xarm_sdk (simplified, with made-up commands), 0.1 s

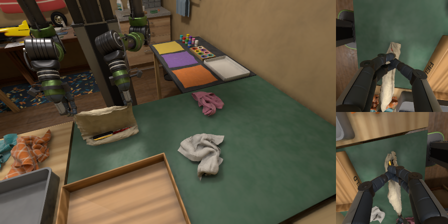R 446 -159 188, 0 0 -100, -100 9 0, 0, tips 0 -3 144, 12 -1 145, -12 4 148. L 448 68 177, 0 0 -100, 99 10 0, 0, tips 0 5 144, 12 -3 147, -12 2 145. Base. Camera 986 84 600, -69 21 -70, 32 95 -4
right.set_servo_cartesian([446.4, -158.6, 188.2, -179.8, -0.1, -95.0])
right.set_gripper_position(0)
right.move_thumb(0.0, -3.4, 144.1)
right.move_index(11.5, -1.2, 145.2)
right.move_middle(-11.5, 4.2, 147.6)
left.set_servo_cartesian([448.2, 68.2, 177.0, -179.8, 0.0, 95.8])
left.set_gripper_position(0)
left.move_thumb(0.0, 5.0, 144.2)
left.move_index(11.5, -3.5, 147.0)
left.move_middle(-11.5, 1.8, 145.5)
base.move(0.0, 0.0, 0.0)

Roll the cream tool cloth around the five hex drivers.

right.set_servo_cartesian([448.0, -158.8, 190.6, -179.8, -0.1, -95.0])
right.move_thumb(0.0, 20.8, 128.6)
right.move_index(11.5, -19.4, 134.4)
right.move_middle(-11.5, -20.3, 133.9)
left.set_servo_cartesian([449.7, 68.6, 179.5, -179.8, -0.1, 95.8])
left.move_thumb(0.0, -19.5, 128.7)
left.move_index(11.5, 19.0, 134.3)
left.move_middle(-11.5, 19.5, 134.7)
base.move(0.0, -0.3, 0.0)
